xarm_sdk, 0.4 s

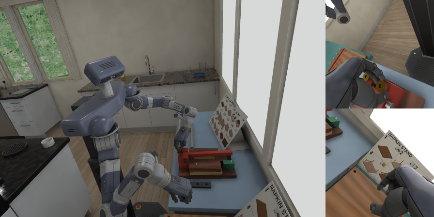R 414 -358 243, 0 0 -100, 98 17 0, 18, tips 15 24 125, 16 69 125, 7 44 74, -10 40 66, -22 39 59. L 379 96 141, 0 1 -100, 56 83 1, 21, tips 15 -31 124, 24 -66 125, 6 -68 125, -10 -41 59, -22 -39 53. Base. Camera 487 -847 887, -18 88 -43, 98 13 -13
right.set_servo_cartesian([413.7, -357.8, 242.8, -180.0, 0.2, 99.9])
right.set_gripper_position(158)
right.move_thumb(15.0, 23.6, 124.8)
right.move_index(15.6, 69.1, 125.4)
right.move_middle(6.6, 43.7, 73.8)
right.move_ring(-9.9, 40.0, 65.7)
right.move_little(-21.6, 39.1, 59.0)
left.set_servo_cartesian([378.7, 95.6, 140.7, 179.6, -0.1, 145.7])
left.set_gripper_position(189)
left.move_thumb(15.5, -30.5, 123.8)
left.move_index(24.0, -66.0, 125.0)
left.move_middle(6.4, -67.7, 124.9)
left.move_ring(-10.0, -41.3, 58.6)
left.move_little(-21.9, -39.4, 53.5)
base.move(0.0, 0.0, 0.0)

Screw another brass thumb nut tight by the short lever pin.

right.set_servo_cartesian([413.9, -358.5, 242.3, -180.0, 0.2, 99.9])
right.set_gripper_position(157)
right.move_thumb(15.2, 22.8, 124.8)
right.move_index(15.5, 69.0, 125.4)
right.move_middle(6.5, 43.9, 73.9)
right.move_ring(-9.9, 39.9, 65.7)
right.move_little(-21.4, 39.1, 59.0)
left.set_servo_cartesian([376.9, 94.8, 140.0, 179.7, 0.1, 196.7])
left.set_gripper_position(163)
left.move_thumb(15.8, -31.2, 123.7)
left.move_index(23.8, -65.1, 124.8)
left.move_middle(6.6, -64.2, 124.4)
left.move_ring(-10.0, -41.4, 58.6)
left.move_little(-21.6, -39.4, 53.6)
